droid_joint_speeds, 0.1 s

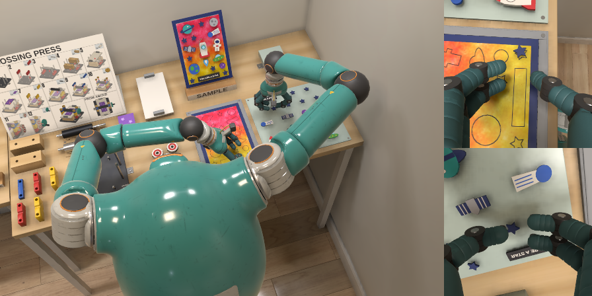R joints 75 83 -83 99 92 -66 -42, 443 -399 42, 0 0 -100, 28 96 0, 18, tips 0 -18 129, 12 17 130, -12 17 131. L joints 77 13 -75 100 -122 58 -77, 302 -229 51, 1 -58 -81, -100 -1 0, 26, tips 0 22 145, 12 -21 146, -12 -21 147. Torso joints 473. Base. Camera -483 -23 1381, 52 -10 -85, -26 -96 -4

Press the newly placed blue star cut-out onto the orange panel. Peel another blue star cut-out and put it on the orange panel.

[-0.04, -0.16, 0.03, -0.47, 0.10, -0.01, -0.34, 0.86, 0.000, 0.000, 0.000, 0.000, 0.000, 0.000, 0.000, 0.000, 0.000, 0.04, -0.27, -0.03, -0.32, -0.02, -0.06, -0.03, 0.79, 0.000, 0.000, 0.000, 0.000, 0.000, 0.000, 0.000, 0.000, 0.000, 0.000, 0.000, 0.000, 0.00]
